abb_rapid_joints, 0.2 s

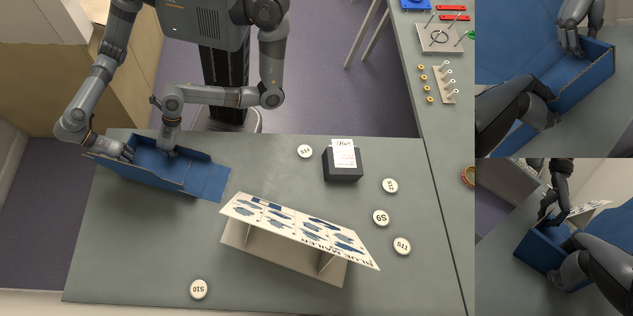R joints 13 27 -7 95 76 -90 -71, 503 -183 32, -1 20 -98, 0 98 20, 4, tips 16 38 122, 25 58 123, 6 59 123, -14 60 120. L joints 15 16 -61 111 -6 -90 63, 421 -40 37, -12 1 -99, -99 6 12, 3, tips 16 -37 123, 24 -57 123, 6 -56 123, -13 -55 121. Torso joints 652. Base. Camera 813 360 1020, -39 -13 -91, -30 95 -1
T_ROB_R: MoveAbsJ [13.4,27.1,-7.4,95.0,76.0,-89.9,-70.8], vmax, fine, tool0;
T_ROB_R: g_MoveTo 3.9;
T_ROB_R: Set_thumb [15.7,38.2,121.8];
T_ROB_R: Set_index [24.5,58.2,123.1];
T_ROB_R: Set_middle [5.6,59.0,123.1];
T_ROB_R: Set_ring [-13.8,60.3,120.1];
T_ROB_L: MoveAbsJ [15.5,15.8,-61.1,111.2,-6.1,-89.8,63.3], vmax, fine, tool0;
T_ROB_L: g_MoveTo 3.3;
T_ROB_L: Set_thumb [16.2,-36.9,122.8];
T_ROB_L: Set_index [24.4,-57.0,123.1];
T_ROB_L: Set_middle [5.6,-56.4,123.1];
T_ROB_L: Set_ring [-13.3,-54.7,120.7];
Set_torso [652.0];
Set_base [0.0,0.0,0.0];

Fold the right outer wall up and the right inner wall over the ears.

T_ROB_R: MoveAbsJ [13.3,27.1,-7.3,95.0,76.1,-89.9,-70.9], vmax, fine, tool0;
T_ROB_R: g_MoveTo 0.5;
T_ROB_R: Set_thumb [19.7,60.3,111.8];
T_ROB_R: Set_index [23.6,44.7,117.4];
T_ROB_R: Set_middle [5.6,51.8,120.0];
T_ROB_R: Set_ring [-13.8,58.1,119.3];
T_ROB_L: MoveAbsJ [15.5,15.1,-63.6,115.2,-13.4,-91.1,66.2], vmax, fine, tool0;
T_ROB_L: g_MoveTo 23.5;
T_ROB_L: Set_thumb [16.2,-24.9,122.8];
T_ROB_L: Set_index [25.4,-70.1,124.1];
T_ROB_L: Set_middle [5.6,-68.4,124.0];
T_ROB_L: Set_ring [-14.3,-67.7,120.7];
Set_base [0.1,0.0,0.0];
